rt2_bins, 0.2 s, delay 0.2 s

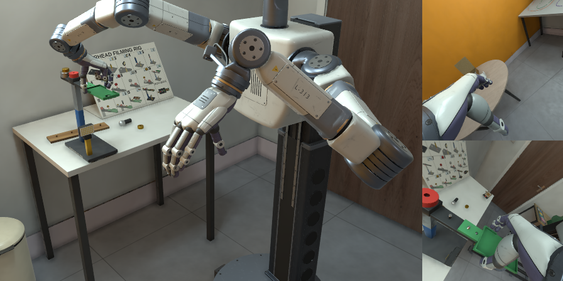R 419 -525 293, 0 1 -100, -98 -18 0, 73, tips 15 2 125, 24 90 126, 6 91 125, -10 41 59, -22 41 54. L 520 347 433, 0 0 -100, -100 0 0, 96, tips 15 12 123, 21 -106 124, 4 -106 125, -13 -107 122, -28 -104 102. Base. Camera 896 992 841, -48 -76 -45, -84 54 0

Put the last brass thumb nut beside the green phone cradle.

0 113 118 144 133 132 111 105 128 130 128 128 126 128 128 126 128 128 128 128 128 128 128 128 128 128 128 128 128 0 128 128 128 128 128 128 128 128 128 128 128 128 128 128 128 128 128 128
